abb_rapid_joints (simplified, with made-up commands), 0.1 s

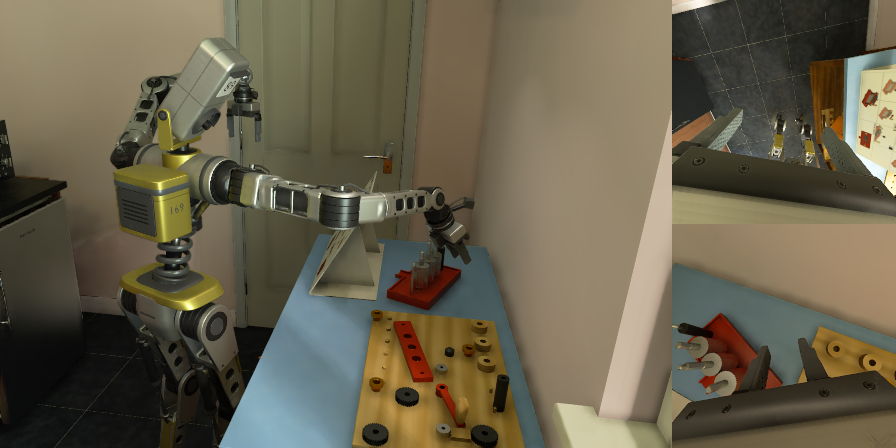R joints 75 102 -81 86 -99 53 20, 373 -684 1033, 45 -32 -83, -54 -84 3, 39. L joints 129 28 -113 71 -57 98 -141, 498 179 1226, 0 0 -100, 0 -100 0, 110. Torso joints 465. Base. Camera -972 -1106 1626, 80 49 -35, 53 -85 3
T_ROB_R: MoveAbsJ [74.8,102.1,-81.0,85.7,-99.4,52.9,20.4], v10, fine, tool0;
T_ROB_R: g_MoveTo 39.4;
T_ROB_L: MoveAbsJ [128.6,27.9,-112.7,71.4,-57.4,98.4,-140.9], v10, fine, tool0;
T_ROB_L: g_MoveTo 110.0;
Set_torso [465.4];
Set_base [0.0,0.0,0.0];

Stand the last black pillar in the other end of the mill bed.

T_ROB_R: MoveAbsJ [78.5,107.5,-87.1,86.5,-101.4,50.5,24.0], v400, fine, tool0;
T_ROB_L: MoveAbsJ [128.5,28.0,-112.7,71.6,-57.5,98.1,-140.8], v10, fine, tool0;
Set_torso [466.9];
Set_base [-0.1,0.0,0.0];
